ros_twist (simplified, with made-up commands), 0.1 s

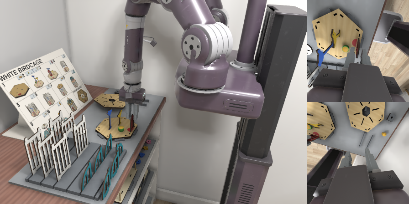R 398 -218 209, 1 0 -100, 50 -87 0, 40. L 329 -3 91, 0 0 -100, -100 0 0, 20. Base. Camera 29 847 625, 22 -86 -46, -96 -27 4

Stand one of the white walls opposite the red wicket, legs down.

right_twist: {linear: {x: 0.000, y: 0.000, z: 0.000}, angular: {x: 0.00, y: 0.00, z: 0.00}}
right_gripper: {position: 0.040}
left_twist: {linear: {x: 0.000, y: 0.001, z: 0.071}, angular: {x: 0.00, y: 0.00, z: 0.00}}
left_gripper: {position: 0.020}
cmd_vel: {linear: {x: 0.000, y: 0.000}, angular: {z: 0.00}}
